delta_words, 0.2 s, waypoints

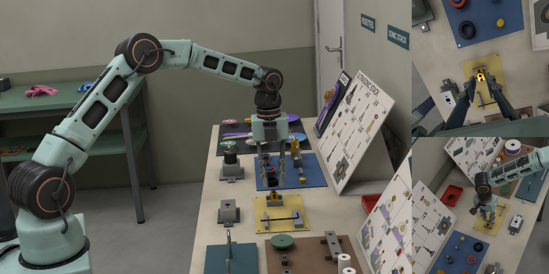R 129 573 1314, 0 100 0, 100 0 -7, 28. Base. Camera 646, -3 31 95, 100 10 0

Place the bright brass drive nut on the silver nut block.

R down 3 tipaway 0 B500500500
